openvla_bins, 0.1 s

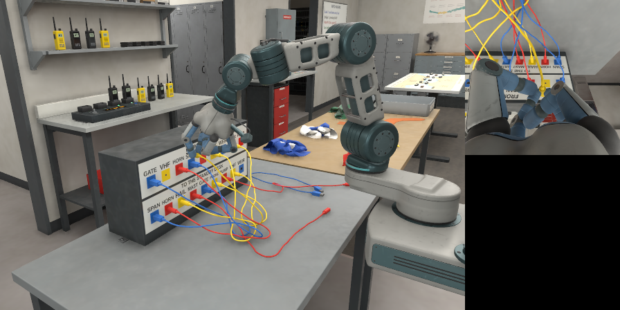R -89 -1 986, -40 74 54, -91 -24 -34, 23, tips 0 -25 127, -23 0 98, 0 17 156, -17 0 156. Base. Camera 571, -2 -95 -31

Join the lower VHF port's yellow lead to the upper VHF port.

119 129 131 128 128 128 12 128 128 128 128 128 128 128 128 128 128 128 128 128 128 128
